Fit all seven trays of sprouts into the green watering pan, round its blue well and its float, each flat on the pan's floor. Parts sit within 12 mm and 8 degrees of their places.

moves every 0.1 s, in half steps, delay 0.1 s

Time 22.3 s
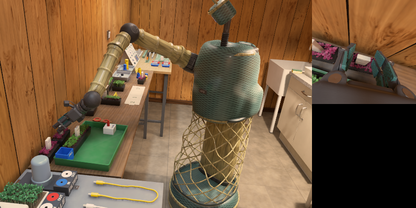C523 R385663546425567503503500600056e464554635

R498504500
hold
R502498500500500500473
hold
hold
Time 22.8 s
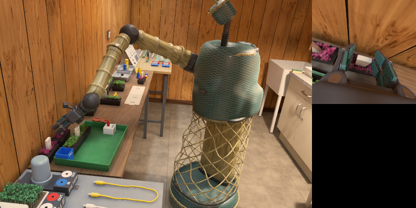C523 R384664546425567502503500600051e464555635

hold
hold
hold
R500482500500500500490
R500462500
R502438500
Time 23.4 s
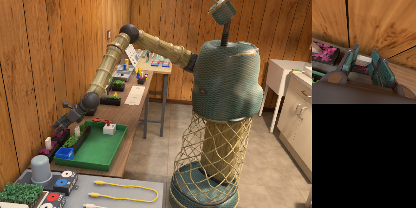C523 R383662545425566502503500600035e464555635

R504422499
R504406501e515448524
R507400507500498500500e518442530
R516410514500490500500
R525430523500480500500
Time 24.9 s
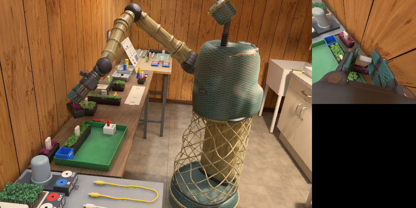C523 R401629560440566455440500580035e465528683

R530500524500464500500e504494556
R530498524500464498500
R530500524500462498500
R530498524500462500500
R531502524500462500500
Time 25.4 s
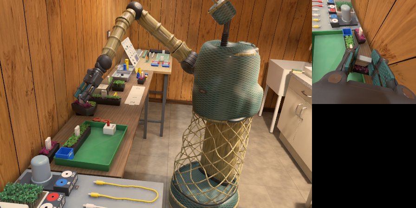C523 R409629567460567437416500554035e467526698

R531504524500464500500e575414425
R531506524500464500500e563434427
R532516528502464500500e538464451
R526528529502468500500e509492477
R521538523500474500500e487512494
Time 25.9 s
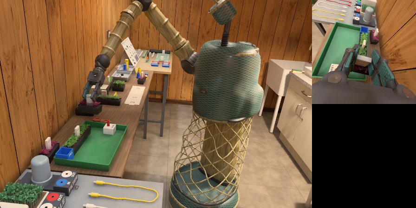C523 R418632574484567427402500522035e480511687

R518546512500484500500
R511546507
R507538505
R503524504
R500514500
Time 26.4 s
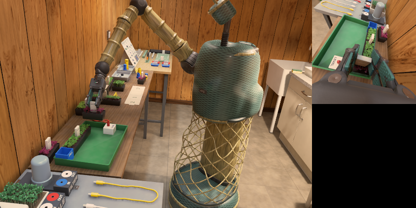C523 R421643577491567426401500512035e473518690

R502506498
hold
hold
hold
hold
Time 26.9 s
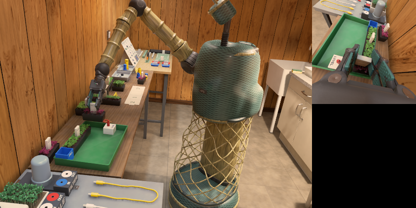C523 R421645577491567426401500512035e472519690

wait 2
R502514500500500502500
R502530500
R500538500
R500538500
R502534500
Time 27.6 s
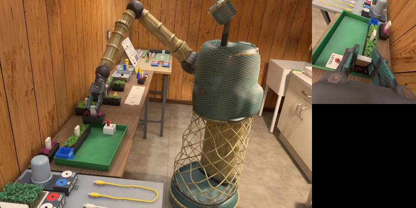C523 R421650577490567426401500513035e467525693

R502534502
R502534502
R503534504
R502526502
R502516500
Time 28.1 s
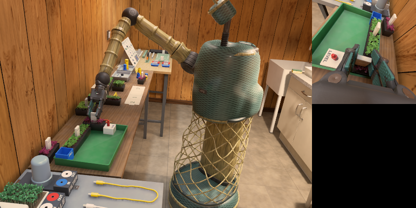C523 R421660578490567426401499513035e459536699

hold
R502500500
hold
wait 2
R502500500500500500518
hold
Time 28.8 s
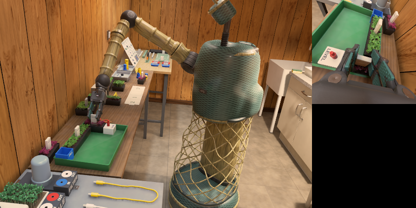C523 R421663578490566426401499513035e458540701

hold
hold
hold
hold
R501480504
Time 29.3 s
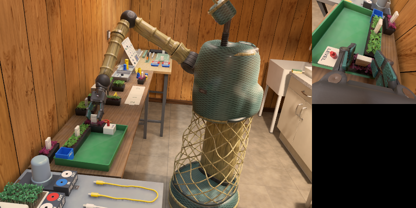C523 R421663578490566426401499512054e457540701

R501460510500500500514
R504440516500504502500
R505430520500510502500
R500438526500518500500
R496452529500526498500
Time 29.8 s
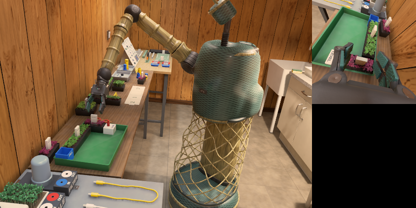C523 R421651581487566426401498516068e464529703

R497466535502530498500e483566627
R493476541502530500500e480582622
R490482544500532500500
R488490546500534500500
R488496548500536500500
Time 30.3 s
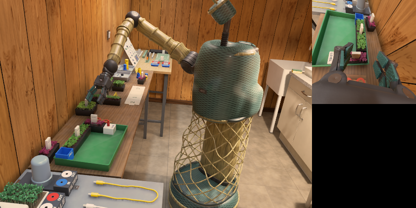C523 R419642591468567433410499543067e462545733

R488500546500536500500
R486502546502536500500
R488500546502536500500
R488500546500536500500
R490500546500536500500
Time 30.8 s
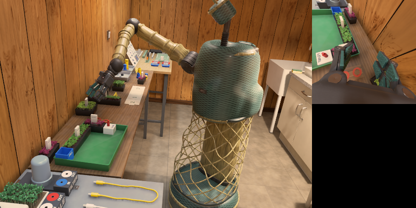C523 R415641605447567448429500571068e462556745

R488502546502538500500
R488502546502538500500
R488504546502536500500
R488506548502536500500
R484508549502536500500
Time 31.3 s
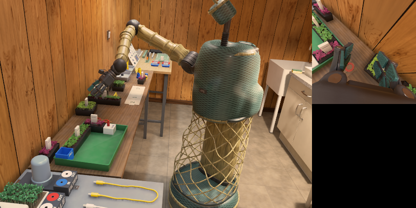C523 R412642618433567469458500591068e462559748

R482514549502536500500
R482518547502536500500
R480520543502534500500
R479522539502528500500
R480526531500522500500
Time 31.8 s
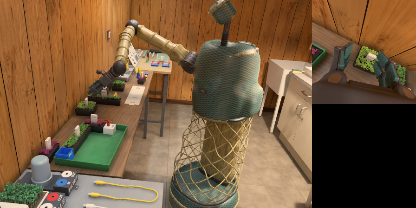C523 R407646631427568493490500599068e461559746

R483524524500516500500
R486518518
R491514511
R497508506
R498504502
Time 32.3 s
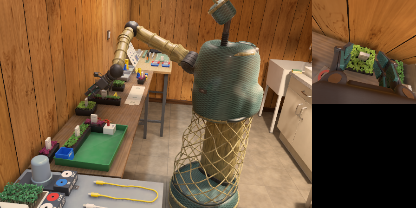C523 R402651638426568501502500600068e460561745

hold
R502500500
hold
hold
R488516502500500500488
R474532503
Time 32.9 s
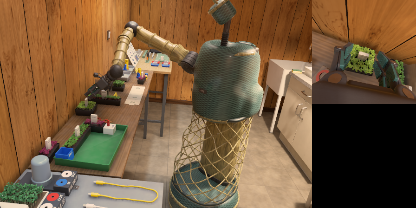C523 R402652638426568501502500600068e460562746

R468542504
R472544502
R482534500
R488524500500500502500
R494512501
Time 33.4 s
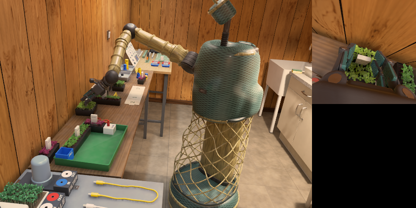C523 R395663639426568501502500600056e457565742

hold
hold
R502498498500500500473
hold
hold
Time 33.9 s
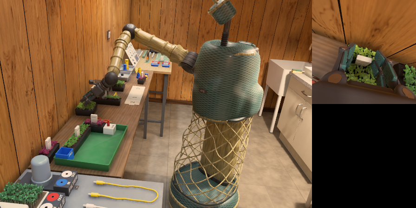C523 R394664639426567501502500600055e456565741

hold
hold
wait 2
R502498500500500500490
hold
hold
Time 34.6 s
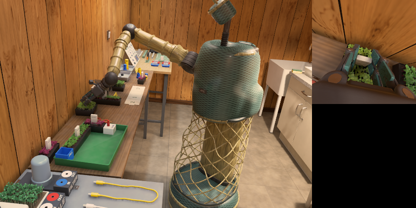C523 R394664639426567502502500600036e456565741

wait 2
R502480500
R502460500
R502438498
R502422498
R503408495
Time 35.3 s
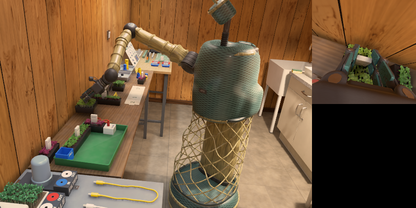C523 R394657639426568501502500600035e458563744

R505398489
R512404466500494500500
R520416439500486500500
R527446416500478502500
R531472401500472502500
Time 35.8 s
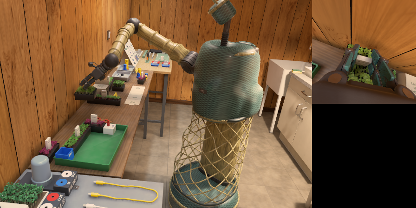C523 R396633632427568498497500600035e462554745

R532490395500470500500
R532496395500466500500
R534498394498464500500
R534498394498462500500
R534498394500462500500
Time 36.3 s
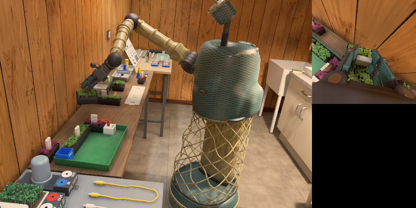C523 R404629604430567477468499595035e460546729

R534498396500462500500
R533498399498462500500
R533498401498460500500
R533500403500460500500
R533498401500462500500
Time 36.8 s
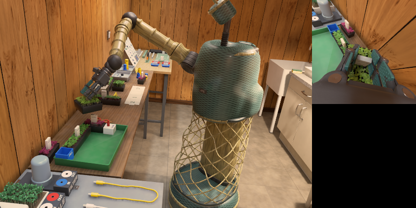C523 R413629576442568454437500578035e457543713

R533498401498462500500
R533498399498462500500
R533498399500462500500
R534498396500462500500
R536498396498464500500
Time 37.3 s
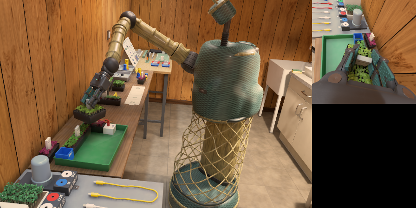C523 R422629548462568437414500551035e457540694

R534498396498466500500e497516422
R532502397500466500500
R531510399500470500500
R525528416498474500500
R522546437498480500500
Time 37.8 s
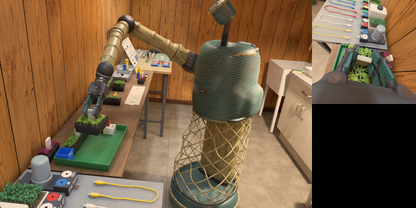C523 R432630520484568429402500522035e455547673

R511552464498490500500
R506550483
R503540494
R502526500
R500512502
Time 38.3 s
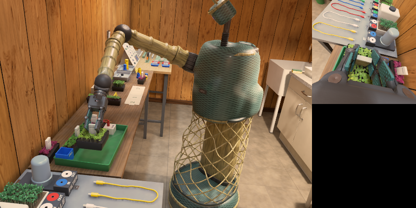C523 R435643510491568427401500513035e451559664

R500506502
hold
hold
hold
R511510492
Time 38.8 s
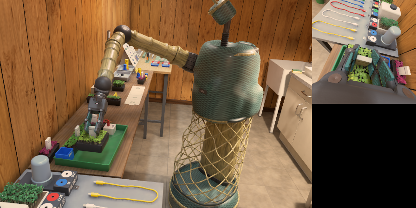C523 R435645510490568427401500513035e451560663

R522522485
R528528480498500500500
R524522483
R519520489
R513522494e516482472
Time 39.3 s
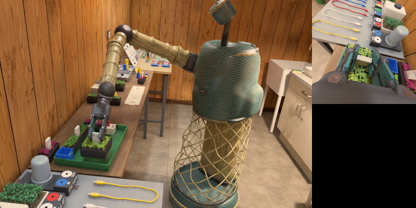C523 R440651506491567426401500512035e453558656

R510528497e514488472
R505528495e509498477
R505532493e505508477
R507530491500502502500e503512477
R507524493
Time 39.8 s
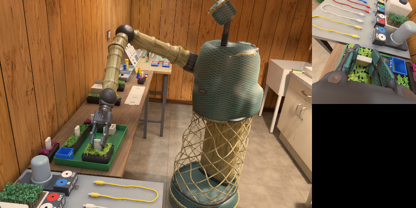C523 R442660504491567426401500513035e456557649

R504516497
R502508502
hold
hold
R502500500500500500518
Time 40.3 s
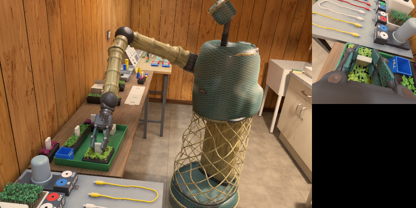C523 R443663503490567427401499513035e456560648

hold
R500500500
hold
hold
hold
R501480504
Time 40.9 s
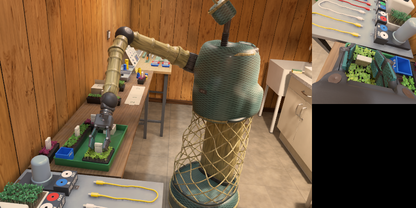C523 R443663503490567426401499513054e456560648

R501458510500500500496
R505434520500502500500
R504422530500506500500e513442537
R499424551502512500500
R498438573502520500500
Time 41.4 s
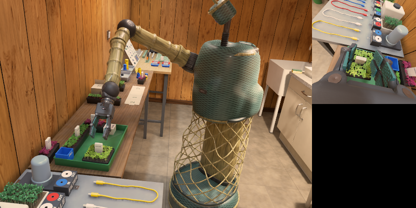C523 R443648509487567427401499516050e458550653

R495464594502524500500e485482597
R492486604502526498500
R488500609502528498500
R490502608502528500500
R490502608502530500500
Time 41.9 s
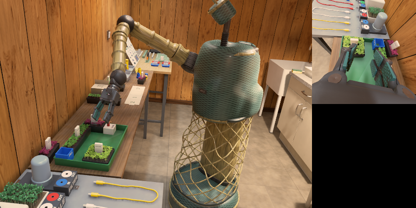C523 R440641536471568433408500539050e454546679

R491502610502532500500
R489504611502532498500
R488504609502532498500
R490502608504534499500
R491502610504536499500
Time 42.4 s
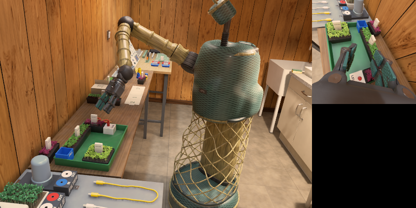C523 R437641566453569444423500564050e453550704

R491504610502536498500
R491504610502536498500
R489504611504536497500
R491502610504536499500
R491502610504536499500
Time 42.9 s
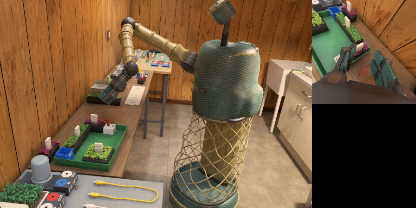C523 R434642596439570463448501586050e455553725

R489502611502536498500
R489504611502536498500
R491504610504534497500
R491502610504534497500e521552580
R491502610502534500500e523562584
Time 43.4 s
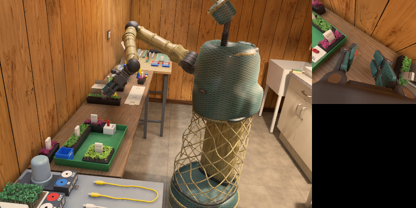C523 R431642626432571484478501597050e460561747

R491502610502532500500e530564585
R490504608502530498500
R490506606502528498500
R488510605502526500500
R485518595502524500500
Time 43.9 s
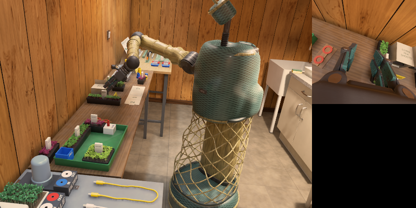C523 R429643656431572503505501600050e469583771

R481526583502522500500
R481532565502518500500
R482534549502512500500e526562525
R484528532502508500500e518536516
R489520522e513528510
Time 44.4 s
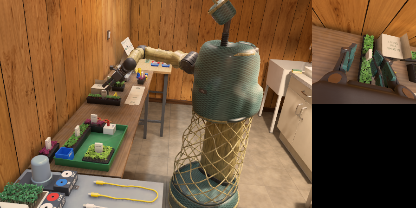C523 R424650674433573513520501598050e479611785

R493510511e509518509
R497506506
hold
R500500500
hold
hold
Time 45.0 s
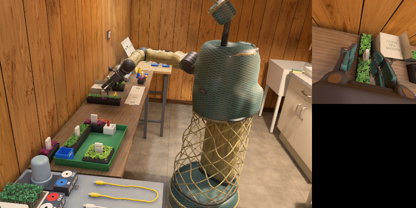C523 R422653677433573514521500598050e482616787

hold
hold
R502500498
R501500496
hold
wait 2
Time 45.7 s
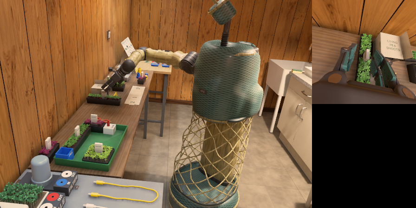C523 R422653676433573514521500598050e481615787

R494504513500492500500
R487510522500486500484
R483520523500482502500
R480528515500482502500
R481534507
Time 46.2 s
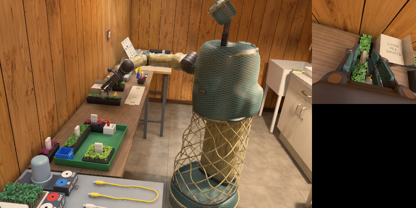C523 R419656681432573508511500599034e489627791

R482536502500496500500
R484532500
R490524499
R496512501
hold
